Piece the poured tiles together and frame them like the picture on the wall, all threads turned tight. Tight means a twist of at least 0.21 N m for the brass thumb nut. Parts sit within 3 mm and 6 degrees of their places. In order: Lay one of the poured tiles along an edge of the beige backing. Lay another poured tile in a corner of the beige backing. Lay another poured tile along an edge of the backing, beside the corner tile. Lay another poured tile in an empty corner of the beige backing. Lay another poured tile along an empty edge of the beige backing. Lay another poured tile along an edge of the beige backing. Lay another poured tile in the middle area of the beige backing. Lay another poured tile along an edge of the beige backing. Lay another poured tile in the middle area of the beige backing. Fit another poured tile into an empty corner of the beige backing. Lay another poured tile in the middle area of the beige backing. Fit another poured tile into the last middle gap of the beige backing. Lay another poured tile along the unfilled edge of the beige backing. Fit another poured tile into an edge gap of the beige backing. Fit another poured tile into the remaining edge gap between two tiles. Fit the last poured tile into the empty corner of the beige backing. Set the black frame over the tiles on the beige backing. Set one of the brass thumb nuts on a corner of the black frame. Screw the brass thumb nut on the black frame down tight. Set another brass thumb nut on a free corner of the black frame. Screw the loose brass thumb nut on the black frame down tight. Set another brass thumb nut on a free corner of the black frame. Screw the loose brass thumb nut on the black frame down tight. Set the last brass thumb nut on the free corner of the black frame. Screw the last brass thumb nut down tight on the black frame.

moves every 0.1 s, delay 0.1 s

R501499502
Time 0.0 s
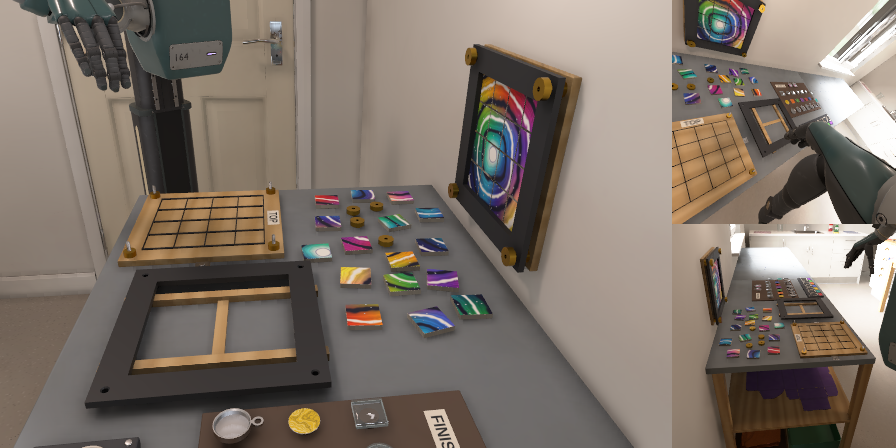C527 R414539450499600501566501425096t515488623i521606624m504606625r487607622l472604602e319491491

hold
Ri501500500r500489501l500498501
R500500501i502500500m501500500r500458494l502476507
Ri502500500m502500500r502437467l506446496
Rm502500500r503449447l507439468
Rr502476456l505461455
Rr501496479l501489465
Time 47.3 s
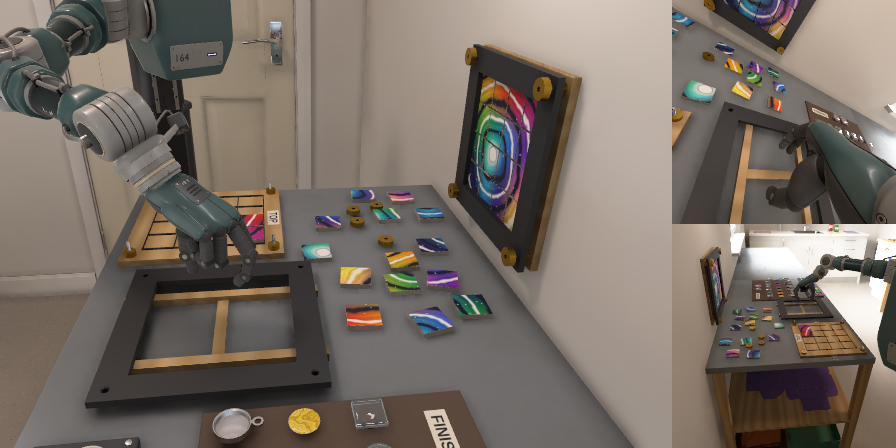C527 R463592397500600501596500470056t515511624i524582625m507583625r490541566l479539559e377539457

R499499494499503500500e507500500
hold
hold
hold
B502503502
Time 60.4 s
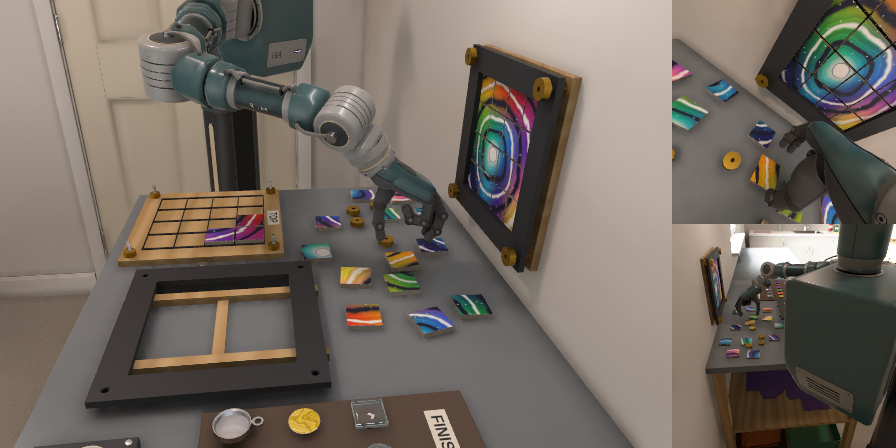C527 R530599436500600500599500513062t515508624i524585626m506585626r490540566l479539560e435537468

R500525502e505509502
R500517501
R500510501
R499505502
hold
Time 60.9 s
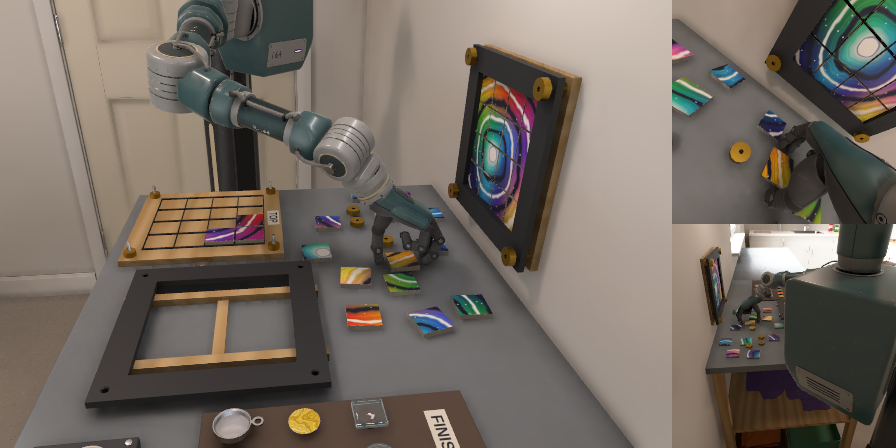C527 R531608437500600501599500514062t515508624i524585626m506585626r490540566l479539560e437541468

Rm501501500
Rt500503500i499499500m501497500
Rt500508500i499493500m500491500
Rt500511500i500489500m500489500
Rt500503500i500500499m500499500
Rt501511499i500497499m500496499r500500498l500500498
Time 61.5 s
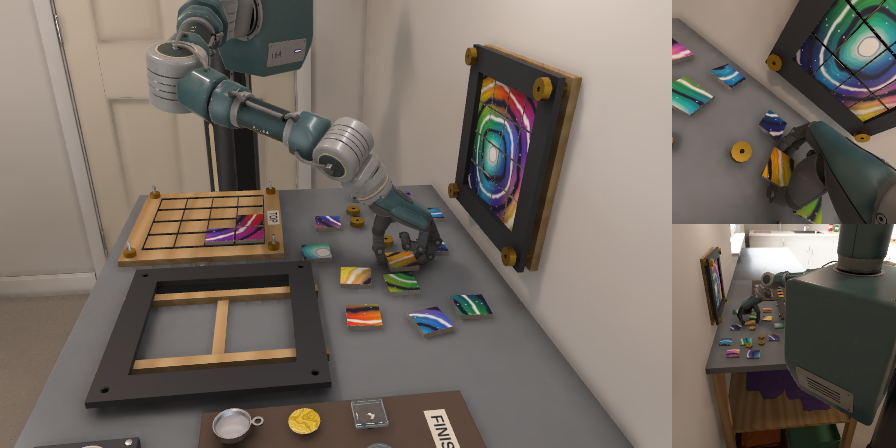C527 R530608437500600500599500513048t515514625i524577626m506576626r490540566l479539560e437541468

Rt501518497i499494499m500493498r500500497l501500497
Rt501520497i499491499m500491498
Ri500492499m500491498r500500497l501501497
Rt501517497m500490498r500500497
Rl501500498
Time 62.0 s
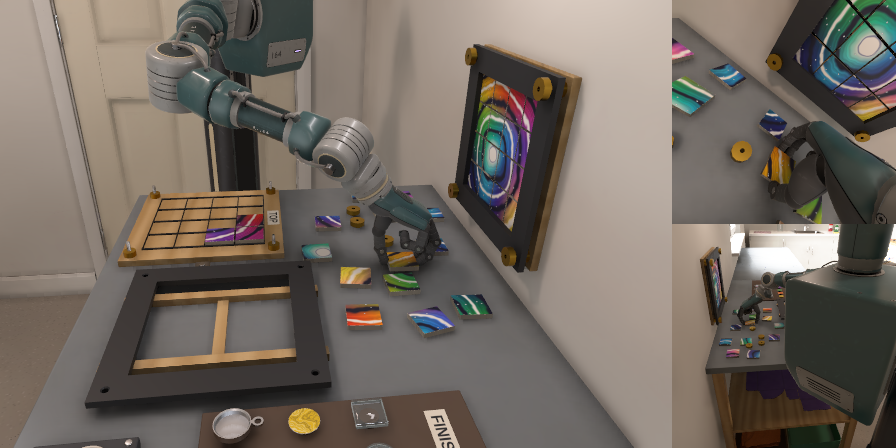C527 R530608437500600500599500513043t515518624i524577625m507576625r490540562l479540556e437541468

Rr500500497l500500498
hold
R500494502499501499500t501516497m499492498r500501497l500500498
R499482502500504499500
R493468504500509500500r500501498l500501498
R481459508500513500500t501515497i499494499r500501498
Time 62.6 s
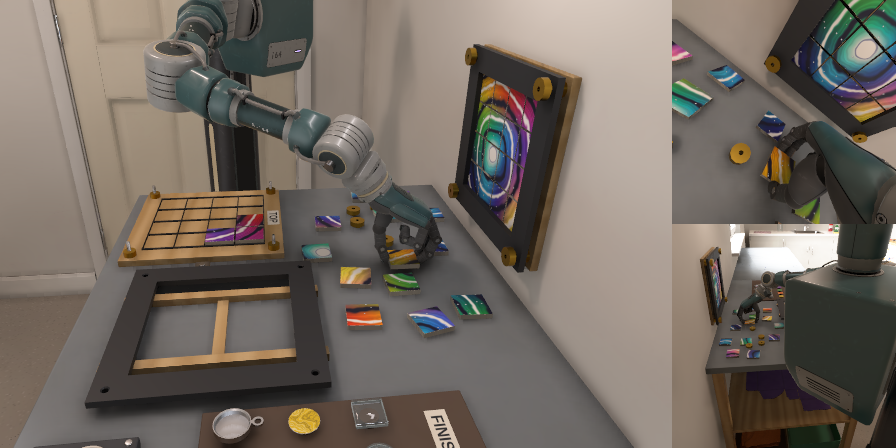C527 R530606437500600500599500511043t515518624i524576625m506576625r490541558l479540553e435540468

R468463513500516500500
R455476517500517499500r500501499l500501499
R449490519500517500500
R446497520500517500500
R447500521501517500500
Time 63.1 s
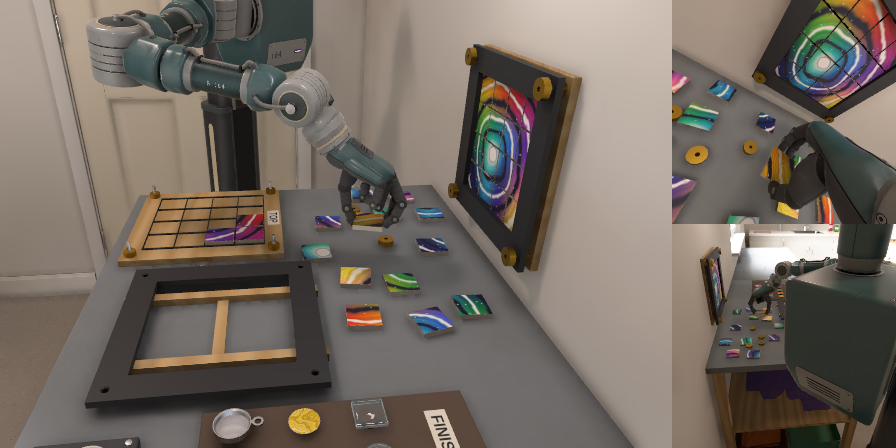C527 R513592442501600499599499485043t515518624i523576625m506576625r490542556l478542551e412531470

R446501521501517500500
R447500521501516500500
R449500520500516500500
R455500517500517500500
R463500514500517501500
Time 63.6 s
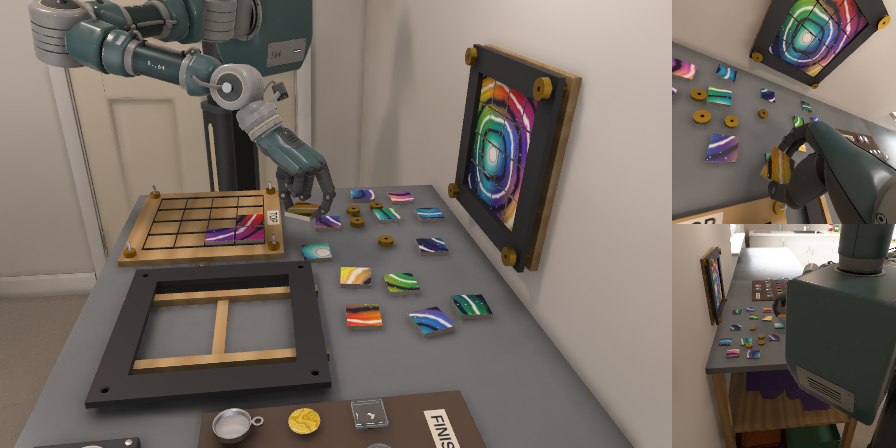C527 R486592451501600500590499457043t515518624i523576625m506576625r490542556l478542551e386526482

R475500510501522501500
R488501506501531500500
R498500503501539500500
R502500501501547500500
R502499500501553500500
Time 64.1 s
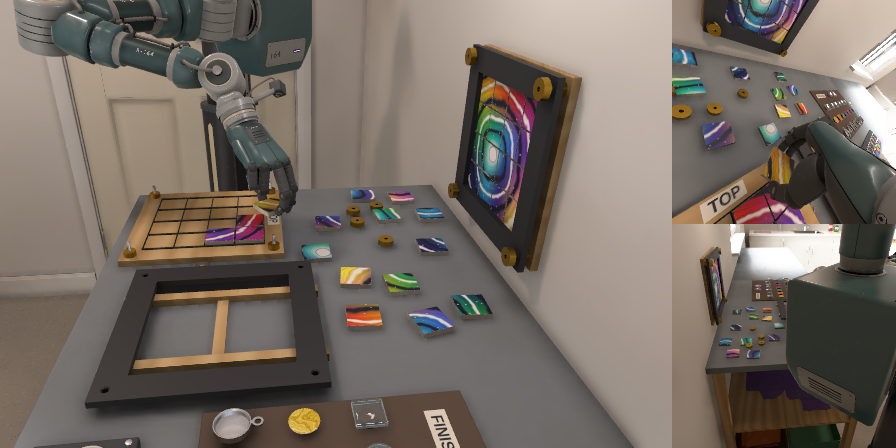C527 R475593455500600500562500422043t515518624i523576625m506576625r490542556l478542551e379523487

R501499501500542499500
R501499501499521500500
hold
hold
hold
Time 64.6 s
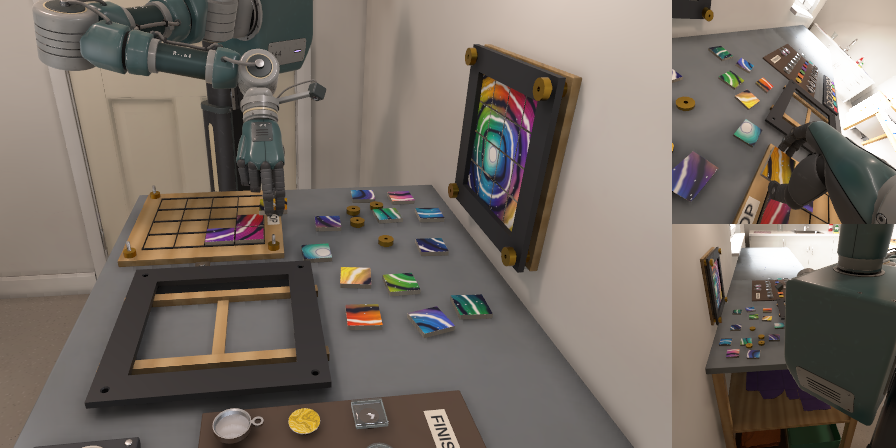C527 R475592454501600499513499401043t515518624i523576625m506576625r490542556l478542551e390527480

B498500500
B490504501
B476511501
B461519501
B450524501
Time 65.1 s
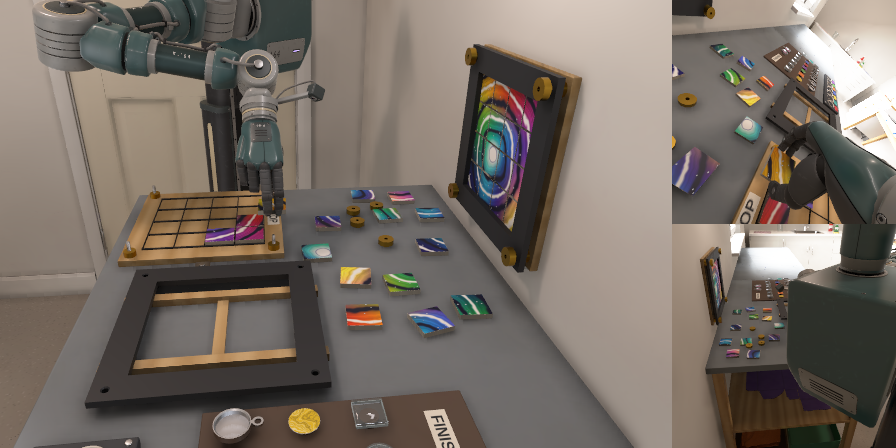C527 R474593457500600500513500401043t515518624i523577625m506576625r490542556l478542551e388527483

B445526502
B446526502
B453523502
B464517502
Rt500515498m500492498r499501500 B478510501
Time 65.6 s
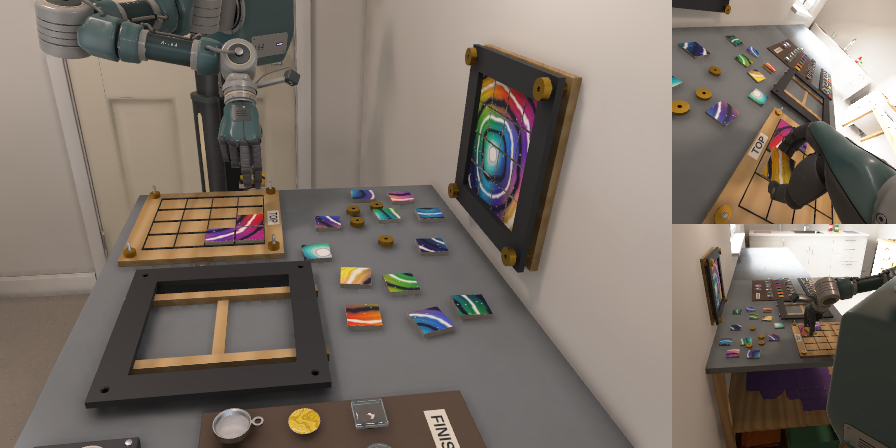C527 R461592484500600499514499401043t515518624i523576625m506576625r490542556l478542551e376527508

R501501499
hold
hold
hold
Rt500514498m500493498
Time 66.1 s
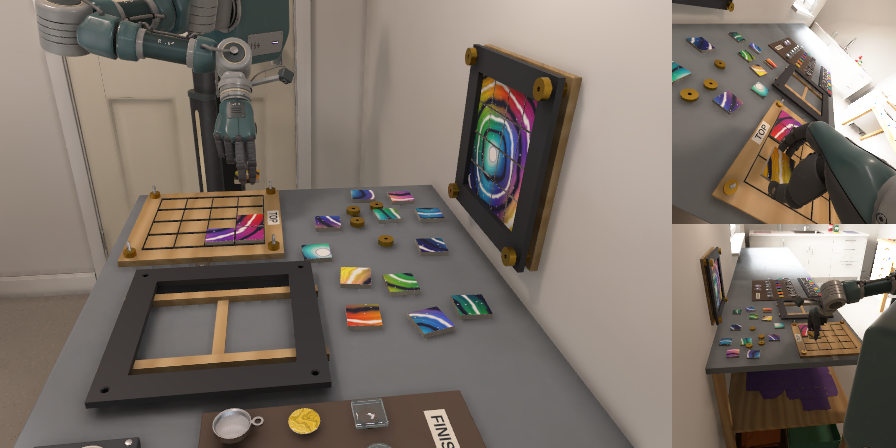C527 R459593488500600500514499401043t515518624i523576625m506576625r490543556l478542551e373527513

Rt500513498i500495500
hold
hold
hold
R500505503t501512498
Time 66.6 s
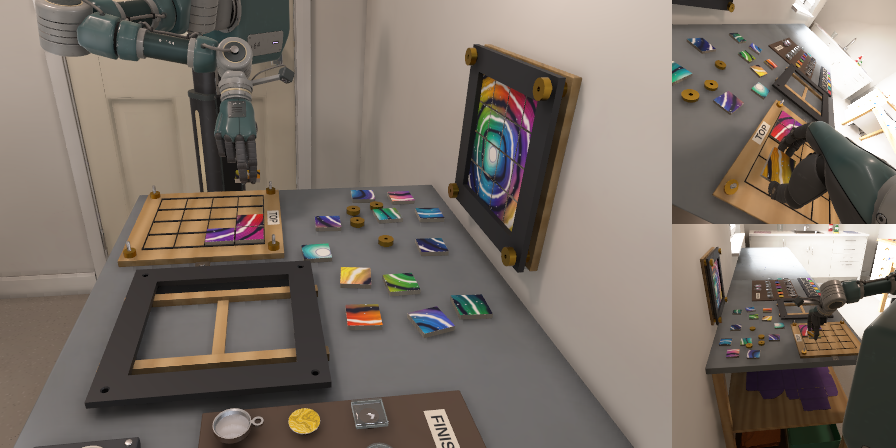C527 R459592489500600499514499401043t514518624i524576625m506576625r490543556l478542551e373527513

R500509504501501500500
R500508504m500494498
hold
hold
hold
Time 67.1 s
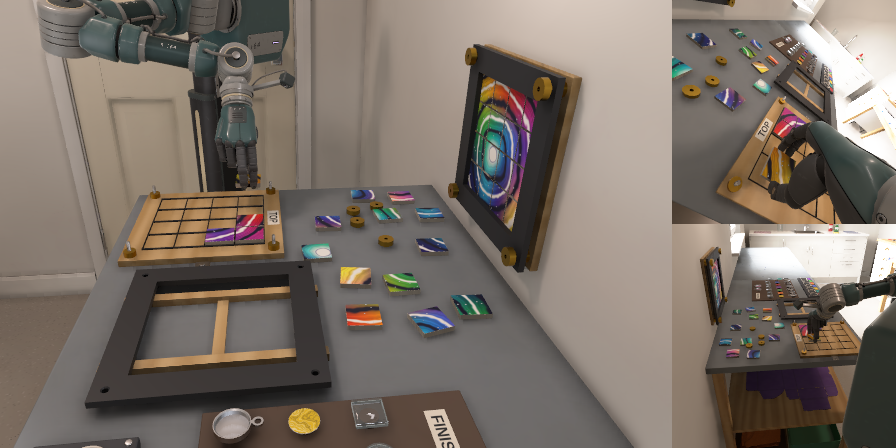C527 R459595490500600500513500401044t515518624i524576625m507576625r490543556l478542551e374528513

R501510500500498500500
R502520499
R502523499500498501500
R501517500
R500511501
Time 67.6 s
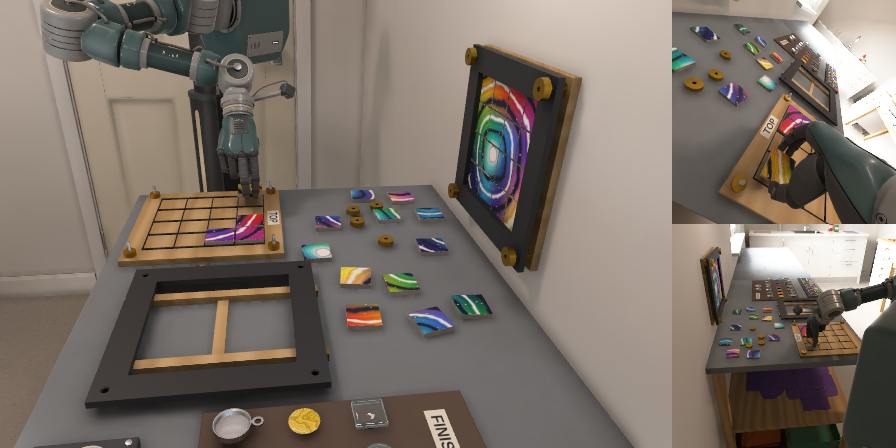C527 R460601489500600501515501401044t515518624i524576625m507576625r490543556l478542551e375529512

R499507502t501510498i499496499m500495499
Rt500503500i500499500m500498500
R500501501t500499500i500501500m500501500
Rt500499500i500501500m500501500
Rt500499500i500502500m500502500
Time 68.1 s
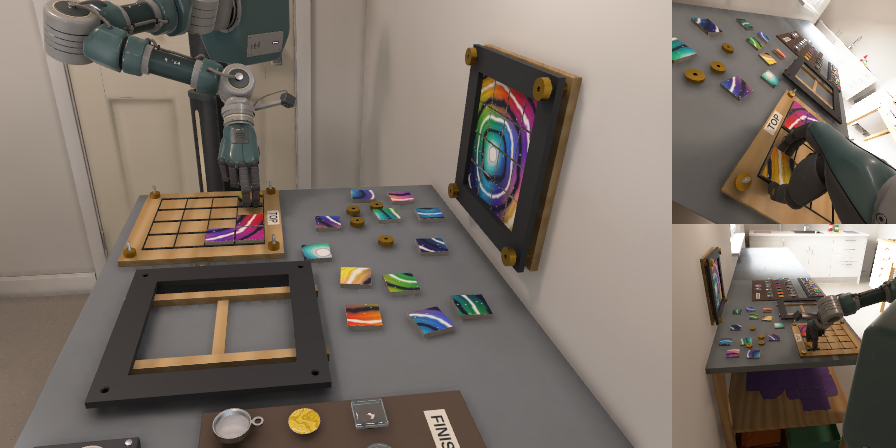C527 R459605489499600500516501401045t515516624i524577625m507577625r490543556l478542551e376530512

Rt500498500i500503500m500503500
Rt500495500i500505500m500505500r500499501l500499501
Ri500503500m500503500r500498504
Rm500502500r500499503l501498505
Rr500499507l501499504
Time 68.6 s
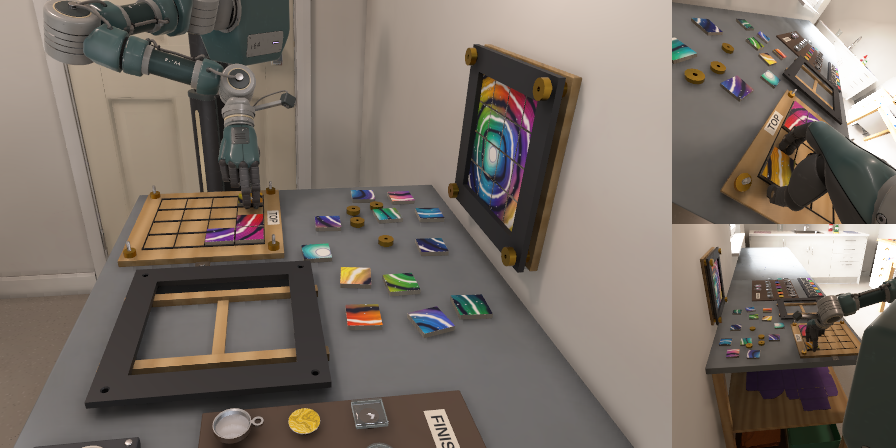C527 R460605489499600500516501401055t514512624i524582625m507582625r490542557l478541552e376530512

Rt501500500
Rl501499503
Rr500500502l501499503
Rr500500502
Rl500500502
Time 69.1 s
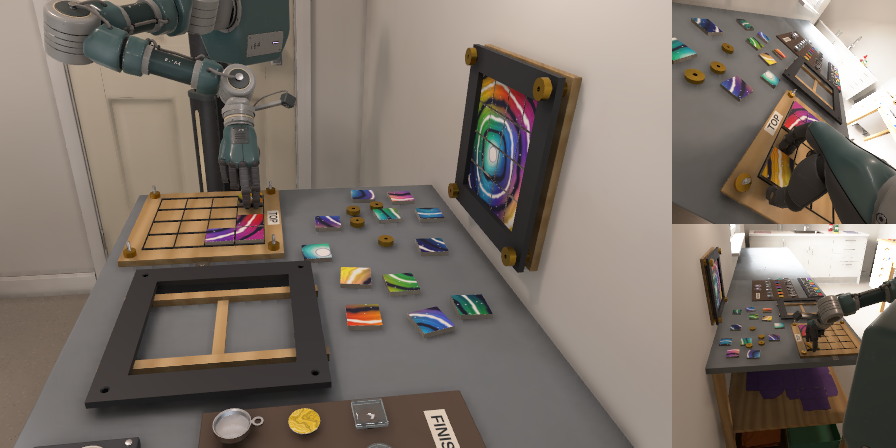C527 R460605489500600500516500401056t515511624i524582625m507582625r490541565l479539558e376530512

hold
R500493501t500497500i500503500m500503500
R501483501
R508473498499501499500
R519470493500502500500
R532476486500502500500
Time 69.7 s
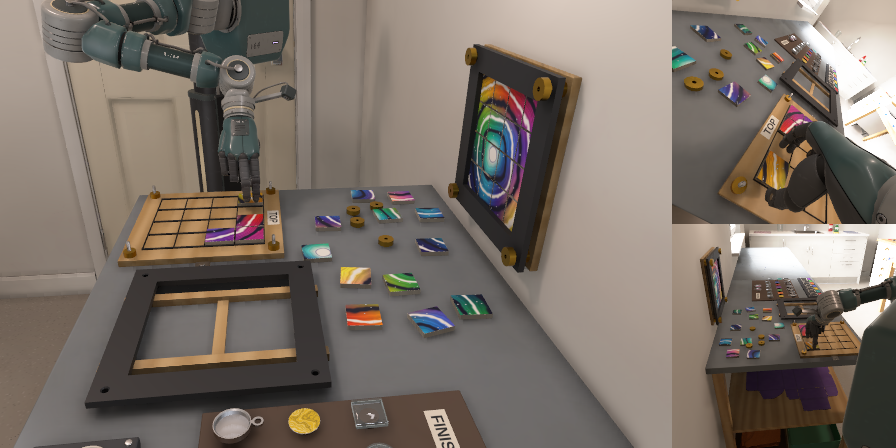C527 R460600489500600500515500401061t515509624i524585625m507585625r490541566l478539559e376529512

R542487480500502500500
R546496477500503500500e544509482
R548499477
R546498478499502500500
R544499480499502499500
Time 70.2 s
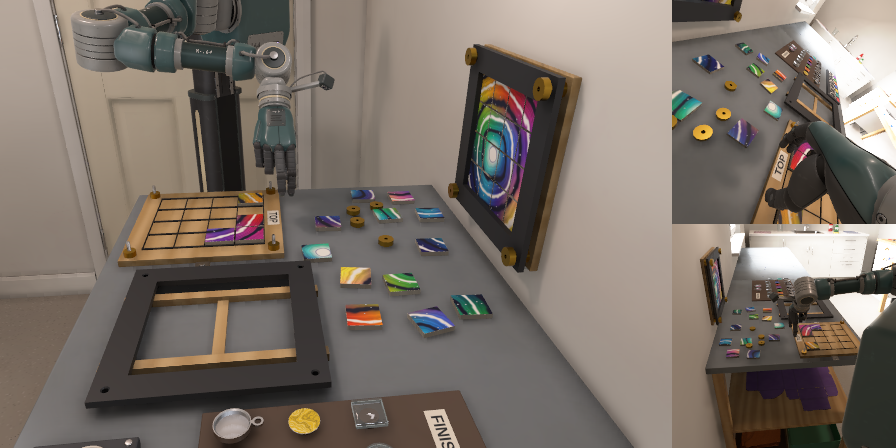C527 R481593479500600501511501401061t515508624i524585625m507585625r490541566l478539559e395533504

R538500482499503499500
R529504486
R518504492499502500500
R508503497
hold
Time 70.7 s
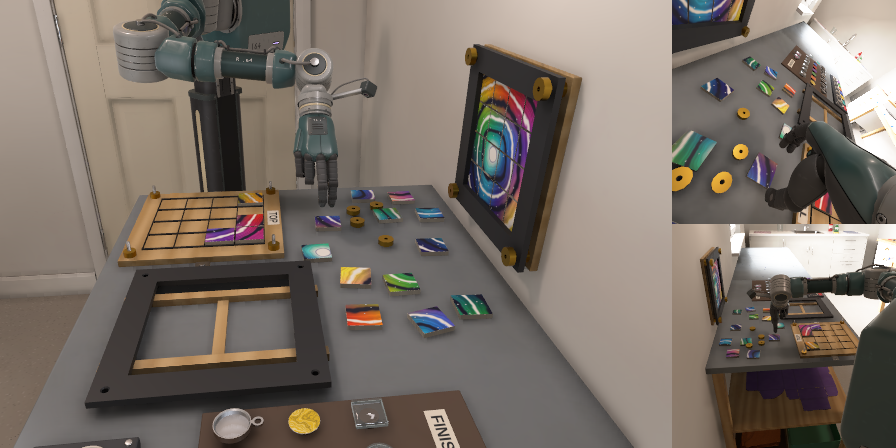C527 R498595471500600500508500400061t515508624i524585625m507585625r490541566l478539559e413537502

hold
R499499502
R500501502
R501512502500499500500
R502525502e503506501
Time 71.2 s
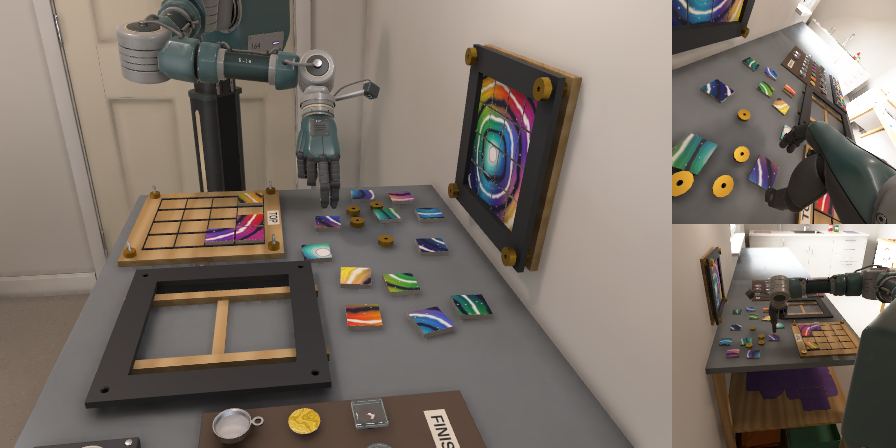C527 R499595470500600499507499400061t515508624i524585625m507585625r490541566l478539559e413537502

R501530501501499500500
R501526501
R500519501
R499512502
R500504501
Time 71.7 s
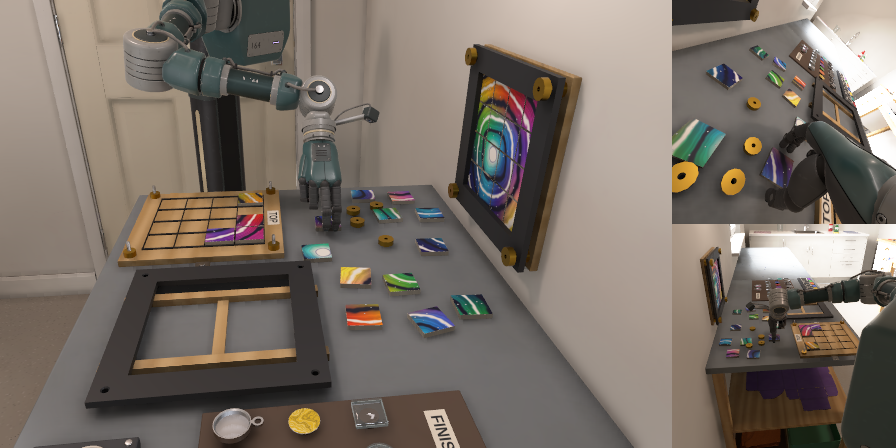C527 R499607471500600501508501400061t515508624i524585625m507585625r490541566l478539559e415541502

hold
hold
Rt500503500i500497500m500497500
Rt500509500i500492500m500492500
Rt500502500i500499500m500499500
Rt500509500i500497500m500496500r500500499l500500499
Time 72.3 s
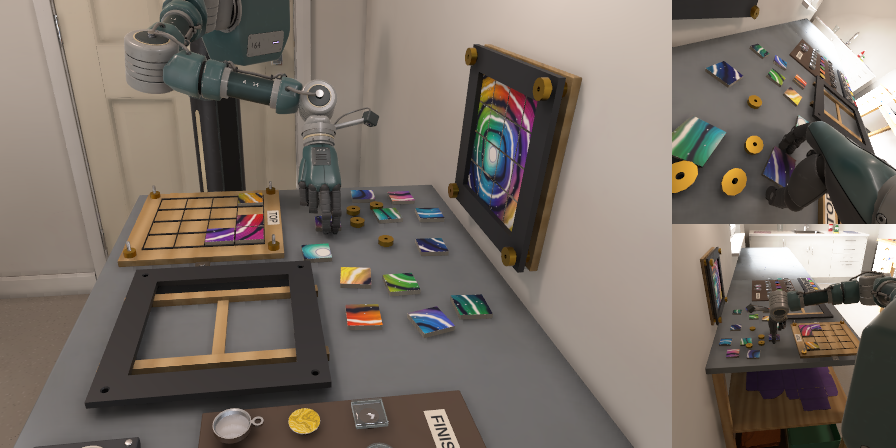C527 R499608470500600500508500400053t515512624i524580625m507581625r490541566l478539559e415542503

Rt501515498i499494499m499494499r500500497l501500497
Rt501519497i499491499m499491499
Rt501516497i499492499m500492499r500500497l501501497
Rt501515497i500490499m500491498r500500497l501501497
hold
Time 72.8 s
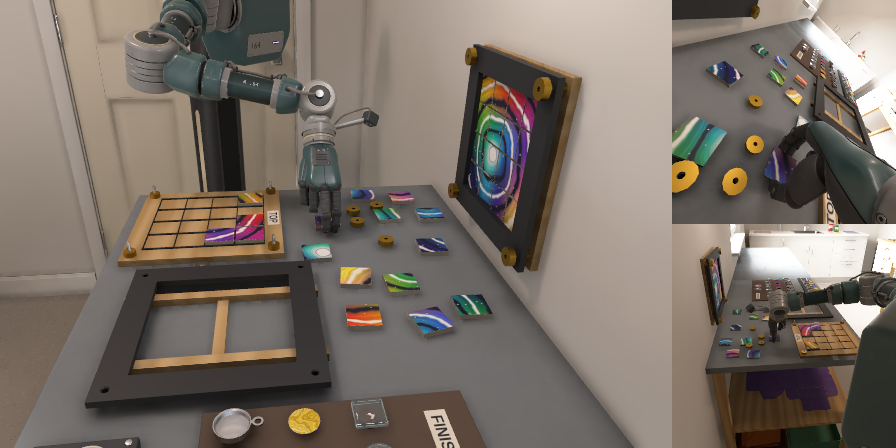C527 R499608471500600500508500400043t515519624i523578625m506578625r490540563l479539556e415542503

Rr500500497l500500498
Rt500516497i499491499l500500498
Rm500492499r500501497
R499494502
R498483502r500501498l500501499
R493469500
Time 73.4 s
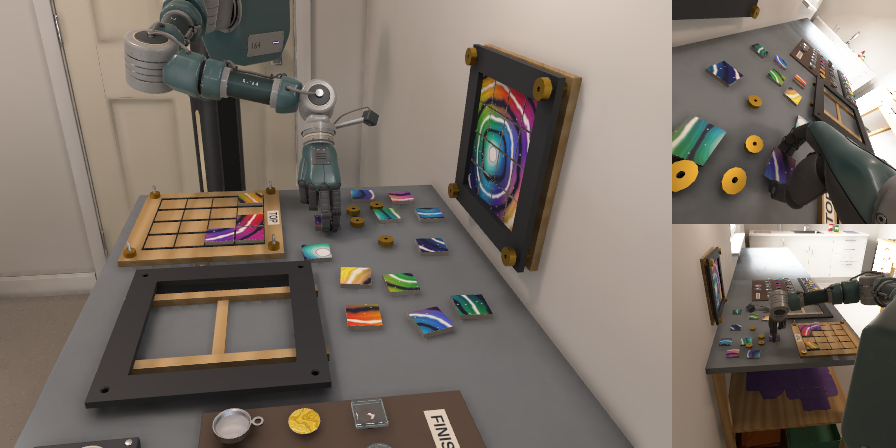C527 R499607471500600501508501400043t515519624i524577625m507577625r490541558l479540552e415541503

R483460499
R470463497499499500500t501515498i499492499r500501498l500501499
R457475496
R448488495500499500500t501514498
R445496494i500493499m500493498r500501500
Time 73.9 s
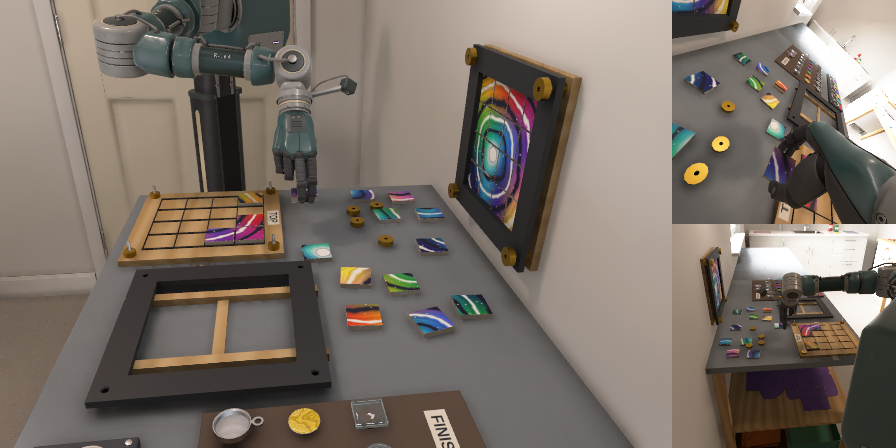C527 R486592469500600500509500400043t515518624i523576625m507577625r490542556l478541551e403535503

R445499494500499500500t502513497i500494499m500494498
R446500495t502512498
R445499495500499501500t501512498
R445499494t501513498
R445499494500499500500t501515497i499493499
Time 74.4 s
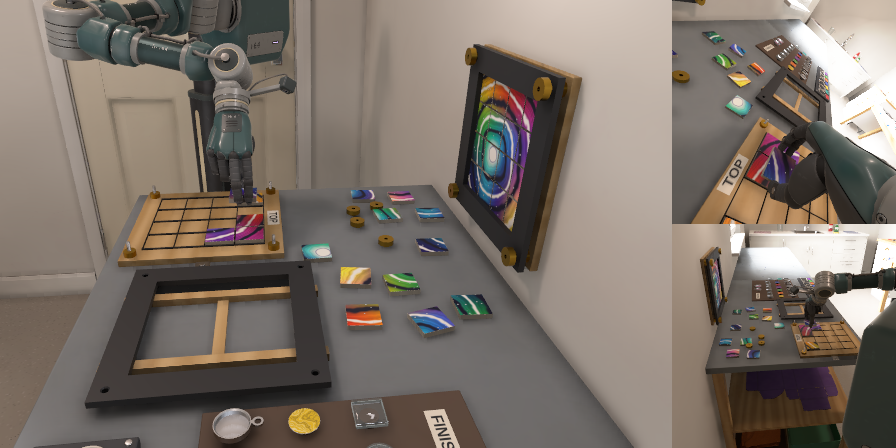C527 R458592465500600500511500401043t516518624i524576625m507577625r490543556l478541551e378529511

R445499495500499500500m499493498
R446499495e464486528
R448499495500499500500
R457503495m500493499
R467509497500499500500
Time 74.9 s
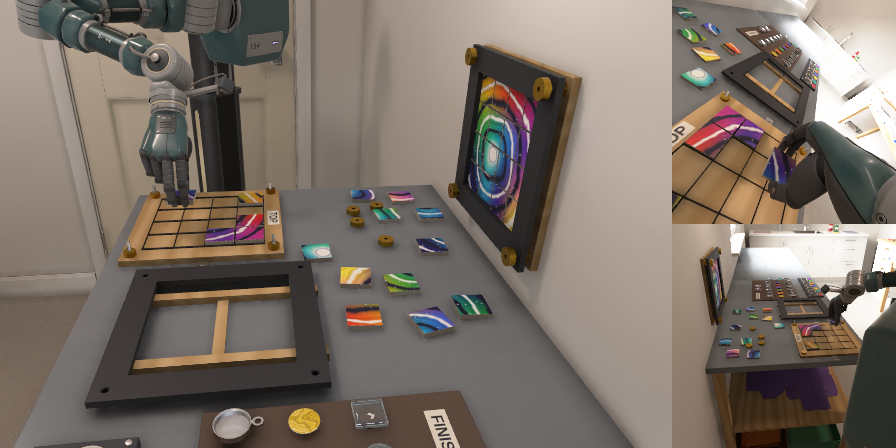C527 R431592461500600500512500401043t516518624i524577625m506577625r490543556l478541551e359521524

R481510499
R492506500
hold
hold
hold
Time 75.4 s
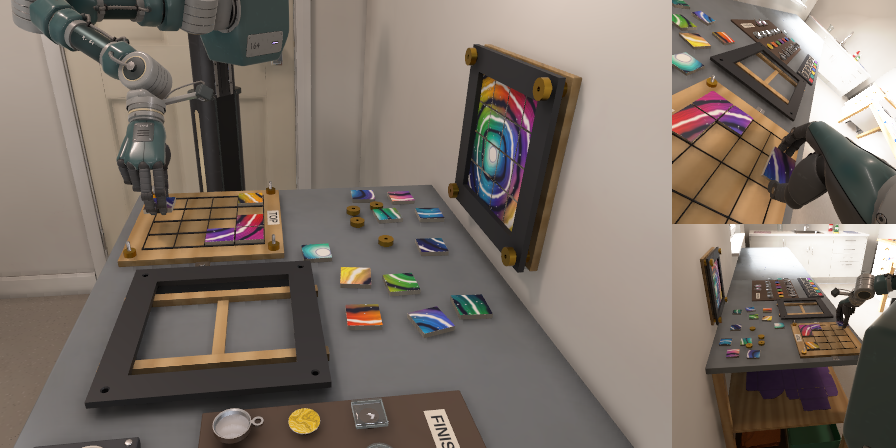C527 R424595460500600500513500401043t516518624i524577625m506577625r490543556l478541551e355519528

hold
R500499501t500514497
hold
R500499500
hold
hold
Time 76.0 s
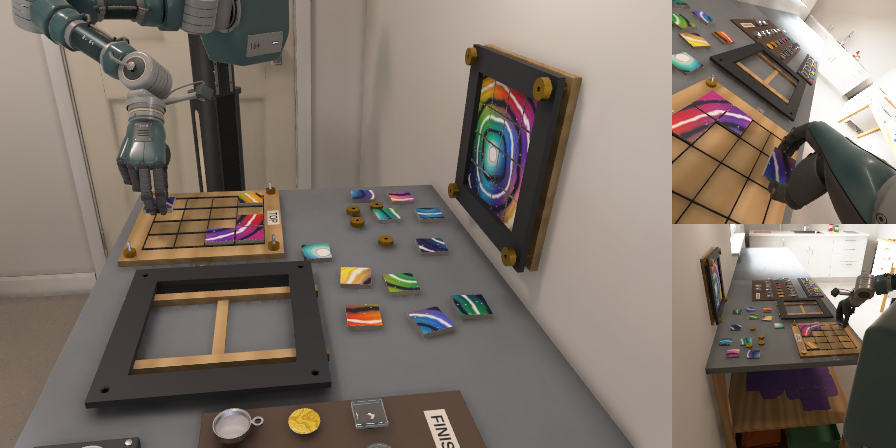C527 R424595459500600500513500401043t515518624i524577625m506577625r490543556l478541551e355519528

hold
R503509501t501515498
R504519501
R504523501
R502519500
R500512501
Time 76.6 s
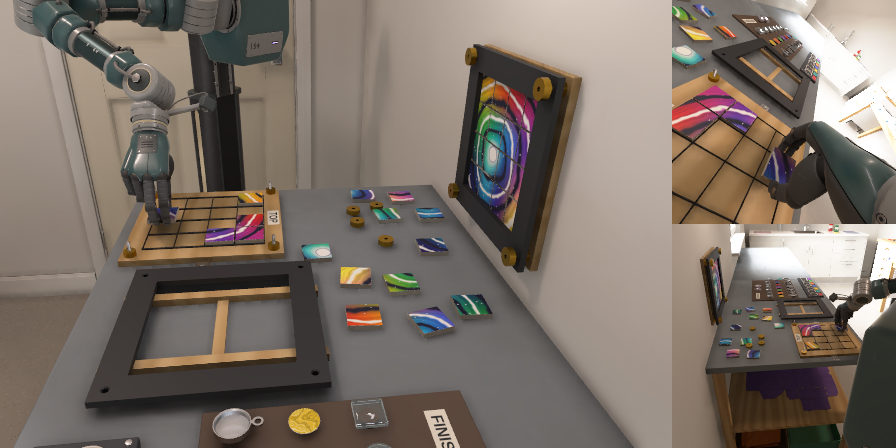C527 R426601459500600500513500401043t515518624i524577625m506577625r490543556l478541551e357520526

R499507502t500510499i500495500m500495499
R500503502t500504500i500498500m500498500
Rt500499500i500501500m500501500
Rt500499500m500501500
R500499501t500499500i500502500m500502500
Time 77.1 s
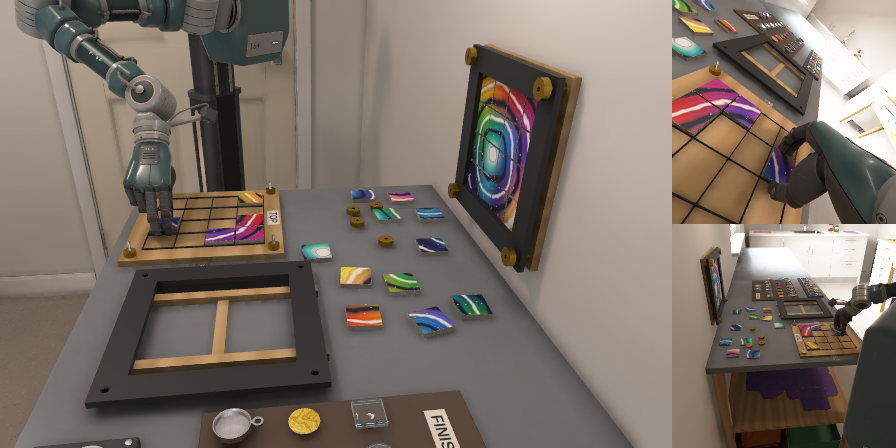C527 R426605459500600500513500401046t515517625i524578625m506578625r490543556l478541551e358521525

Rt500498500i500503500m500503500
Rt500494500i500505500m500505500r500499501l500499501
Rt500495500i500503500m500503500r500498504
Rr500499503l501498505
Rr500499507l501499504
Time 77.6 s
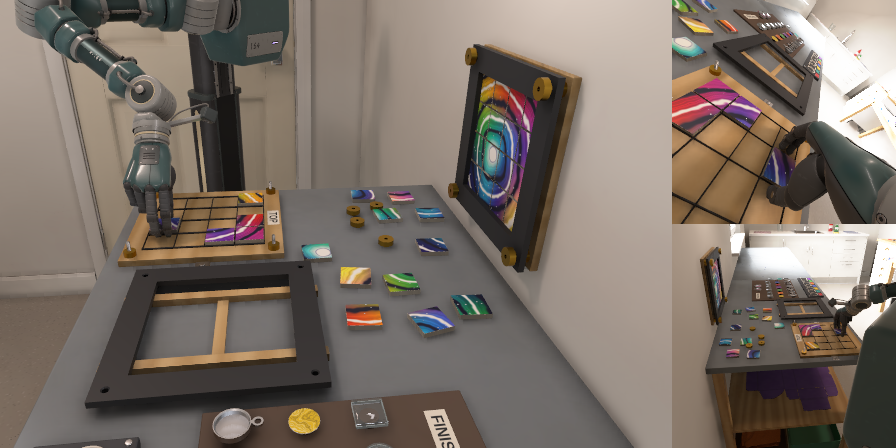C527 R426605459500600500513500401056t515512625i524582625m506582625r490541559l478540552e358521525

hold
Rr500499505l500500502
hold
Rl500500502
Rl500500502
Rr500500501
R501493502499498500500t500497500i500503500m500503500l500500502
